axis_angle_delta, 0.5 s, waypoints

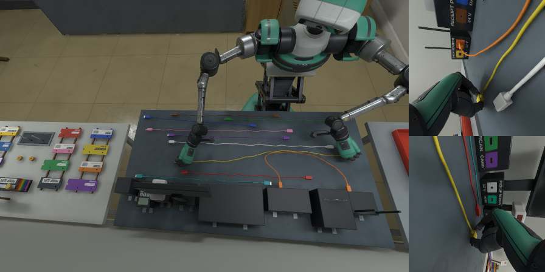R 642 -628 13, 7 -70 -72, 100 10 0, 4, tips 15 33 125, 16 59 126, 7 44 73, -10 40 65, -21 39 58. L 569 229 14, -4 69 -72, -100 -7 -1, 3, tips 15 -33 124, 16 -59 127, 7 -44 72, -10 -40 64, -21 -39 58. Base. Camera 906 -398 939, -41 -11 -91, -7 99 -8

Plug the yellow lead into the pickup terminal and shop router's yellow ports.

right position: -0.1 -0.1 -0.3; rotation: 0.18 0.98 0.05 0.5; gripper: 0.0; thumb: 0.2 1.9 -0.7; index: 0.4 -2.1 -0.8; middle: 0.0 0.0 -0.6; ring: 0.0 0.0 -0.5; little: 0.1 0.0 -0.4
left position: -0.1 0.0 -0.2; rotation: -0.19 0.98 0.04 0.3; gripper: 0.0; thumb: 0.2 -1.8 -0.6; index: 0.3 2.0 -0.8; middle: 0.0 0.0 -0.6; ring: 0.0 0.0 -0.5; little: 0.1 0.0 -0.4
base: 0.0 0.0 0.0
